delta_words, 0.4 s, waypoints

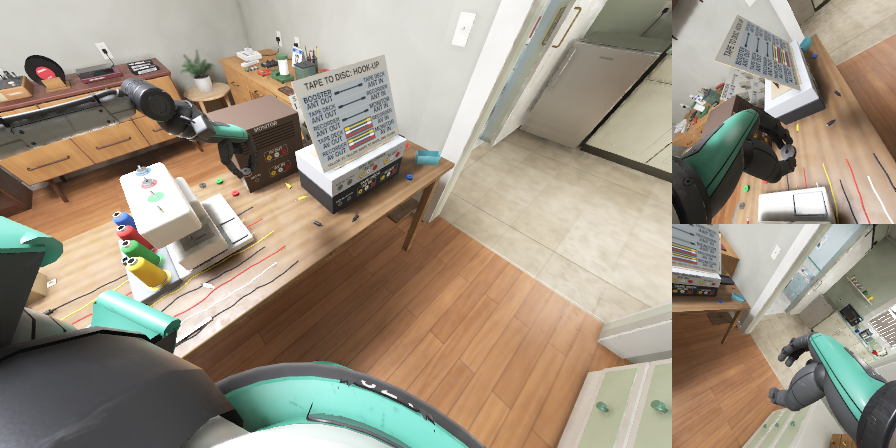R 475 98 62, 5 99 13, 33 -14 93, 44, tips 16 17 125, 24 76 125, 6 76 125, -10 40 66, -21 39 59. L -231 341 461, 0 100 0, -58 0 -82, 18, tips 15 -28 124, 24 -61 125, 7 -62 125, -10 -43 56, -22 -42 51. Base. Head 20 48. Camera 642, -1 77 64, 100 2 0

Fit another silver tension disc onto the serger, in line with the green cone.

R right 0 open 1t500500500i500500500m500500500r500500499l500500500 L left 154 near 18 ccw 3 close 15t501489497i499505498m499505499r500500500l500500500 B500500500
